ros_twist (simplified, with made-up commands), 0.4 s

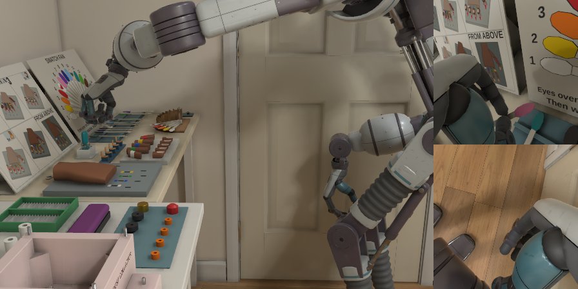R 166 -155 446, -62 -13 -77, 75 17 -63, 37, tips 21 29 153, 30 87 155, 6 87 154. L 795 469 838, -1 3 -100, -11 -99 -3, 0, tips 24 -46 133, 27 -70 135, 9 -54 86. Base. Camera -383 1488 1204, 55 -79 -28, -82 -57 -2

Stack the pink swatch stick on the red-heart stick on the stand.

right_twist: {linear: {x: 0.000, y: 0.000, z: 0.000}, angular: {x: 0.00, y: 0.00, z: 0.00}}
right_gripper: {position: 0.037}
right_thumb: {thumb_x: 0.000, thumb_y: 0.000, thumb_z: 0.000}
right_index: {index_x: 0.000, index_y: 0.000, index_z: 0.000}
right_middle: {middle_x: 0.000, middle_y: 0.000, middle_z: 0.000}
left_twist: {linear: {x: 0.017, y: -0.046, z: -0.001}, angular: {x: 0.01, y: 0.01, z: 0.70}}
left_gripper: {position: 0.000}
left_thumb: {thumb_x: 0.000, thumb_y: 0.000, thumb_z: 0.000}
left_index: {index_x: 0.000, index_y: 0.000, index_z: 0.000}
left_middle: {middle_x: 0.000, middle_y: 0.000, middle_z: 0.000}
cmd_vel: {linear: {x: 0.000, y: 0.000}, angular: {z: 0.000}}
